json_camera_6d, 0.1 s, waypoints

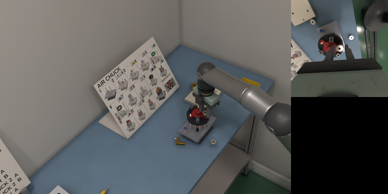R 254 63 1483, 9 71 70, 59 53 -61, 33. Base. Camera 1256, -9 -71 -70
{"arm": {"position": [0.254, 0.063, 1.483], "rotation": [0.800, -0.472, 0.370, 0.592, 0.526, -0.610], "gripper": 0.033}, "base": [0.000, 0.000, 0.000]}

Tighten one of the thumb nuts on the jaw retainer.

{"arm": {"position": [0.254, 0.063, 1.482], "rotation": [0.460, -0.654, 0.600, 0.883, 0.268, -0.385], "gripper": 0.034}, "base": [0.000, 0.000, 0.000]}
